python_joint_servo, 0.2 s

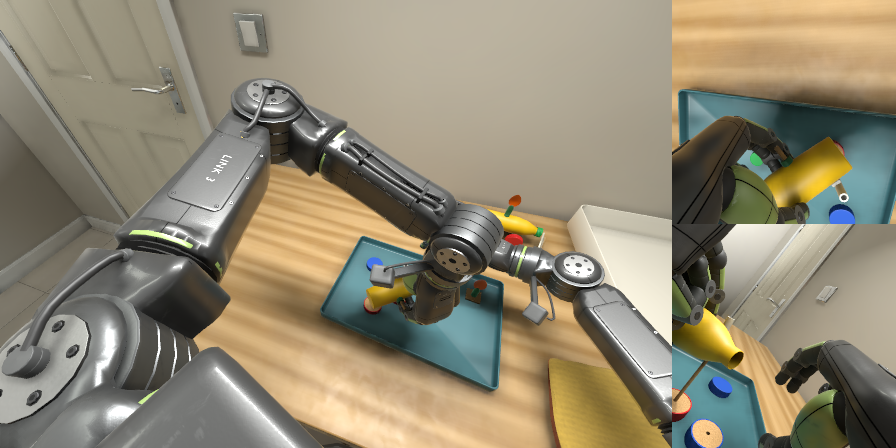R joints 58 14 -64 65 127 -48 -78, 522 116 888, 1 65 -76, -1 76 65, 50, tips 15 14 124, 24 79 125, 6 79 125, -10 40 66, -21 39 60. L joints 101 28 -107 118 84 -82 -33, 394 131 899, 44 60 -67, 34 58 74, 35, tips 17 -20 124, 23 -71 125, 6 -70 124, -10 -43 56, -22 -42 51. Torso joints 376. Base. Camera 88 51 1349, 57 44 -69, 61 -79 0
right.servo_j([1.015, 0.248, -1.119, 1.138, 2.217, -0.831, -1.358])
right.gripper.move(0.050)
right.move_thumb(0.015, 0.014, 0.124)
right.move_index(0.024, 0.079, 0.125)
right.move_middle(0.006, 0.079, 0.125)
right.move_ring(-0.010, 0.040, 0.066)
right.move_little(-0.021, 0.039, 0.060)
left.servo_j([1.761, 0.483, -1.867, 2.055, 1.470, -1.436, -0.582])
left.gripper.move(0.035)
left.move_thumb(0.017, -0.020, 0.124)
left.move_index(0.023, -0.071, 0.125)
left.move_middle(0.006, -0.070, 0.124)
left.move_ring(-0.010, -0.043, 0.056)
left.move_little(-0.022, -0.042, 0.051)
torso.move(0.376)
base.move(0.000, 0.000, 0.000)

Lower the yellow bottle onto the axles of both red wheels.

right.servo_j([1.015, 0.248, -1.119, 1.137, 2.217, -0.832, -1.359])
left.servo_j([1.760, 0.486, -1.864, 2.049, 1.479, -1.434, -0.595])
left.gripper.move(0.021)
left.move_thumb(0.014, -0.042, 0.119)
left.move_index(0.022, -0.061, 0.123)
left.move_middle(0.006, -0.064, 0.122)
